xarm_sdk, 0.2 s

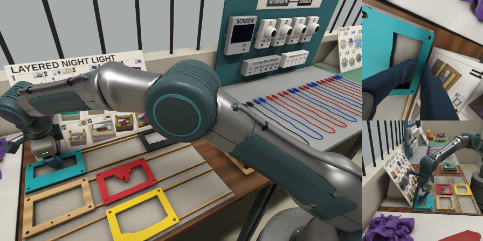R 457 664 19, 30 8 -95, 91 27 31, 16. Base. Camera -65 399 503, 78 -21 -59, -22 -97 5
arm.set_servo_cartesian([456.9, 664.1, 19.3, 162.1, 0.2, 106.5])
arm.set_gripper_position(153)
base.move(0.0, 0.0, 0.0)

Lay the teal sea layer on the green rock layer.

arm.set_servo_cartesian([456.9, 661.9, 42.4, 162.0, 0.2, 106.4])
arm.set_gripper_position(3)
base.move(-0.2, -0.1, 0.0)
